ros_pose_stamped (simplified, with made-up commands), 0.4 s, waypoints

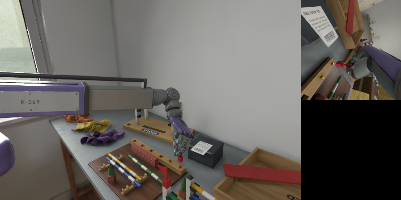R 558 -415 107, -49 9 -87, -16 -99 -1, 0, tips 15 40 122, 24 54 121, 6 53 123, -8 30 73, -17 31 64. Base. Camera 26 -688 512, 76 57 -30, 59 -81 -4
pose: {position: {x: 0.5581, y: -0.4150, z: 0.1065}, orientation: {x: -0.963, y: 0.078, z: 0.257, w: 0.028}}
gripper: {position: 0.0000}
thumb: {thumb_x: 0.0152, thumb_y: 0.0395, thumb_z: 0.1220}
index: {index_x: 0.0236, index_y: 0.0537, index_z: 0.1209}
middle: {middle_x: 0.0065, middle_y: 0.0526, middle_z: 0.1229}
ring: {ring_x: -0.0081, ring_y: 0.0298, ring_z: 0.0726}
little: {little_x: -0.0168, little_y: 0.0306, little_z: 0.0636}
base: {forward: 0.0000, left: 0.0000, turn_left: 0.000}

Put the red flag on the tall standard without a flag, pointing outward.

pose: {position: {x: 0.5593, y: -0.4156, z: 0.1118}, orientation: {x: -0.963, y: 0.077, z: 0.257, w: 0.028}}
thumb: {thumb_x: 0.0162, thumb_y: 0.0471, thumb_z: 0.1193}
index: {index_x: 0.0233, index_y: 0.0510, index_z: 0.1202}
middle: {middle_x: 0.0061, middle_y: 0.0486, middle_z: 0.1212}
ring: {ring_x: -0.0080, ring_y: 0.0283, ring_z: 0.0666}
little: {little_x: -0.0165, little_y: 0.0306, little_z: 0.0593}
base: {forward: 0.0001, left: 0.0000, turn_left: 0.000}
